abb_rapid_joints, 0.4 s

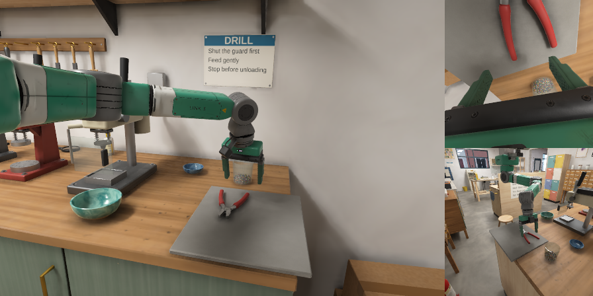R joints -20 86 95 77 -75 -75 -51, 620 -192 945, 25 -4 -97, 14 99 0, 95. Torso joints 152. Camera -121 -289 1239, 94 21 -26, 22 -97 3
MoveAbsJ [-19.7,85.6,94.5,76.6,-75.2,-75.1,-51.1], vmax, fine, tool0;
g_MoveTo 94.6;
Set_torso [152.2];

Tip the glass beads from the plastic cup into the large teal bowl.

MoveAbsJ [-19.8,86.6,97.4,77.9,-59.9,-67.6,-66.4], vmax, fine, tool0;
g_MoveTo 110.0;
Set_torso [148.4];
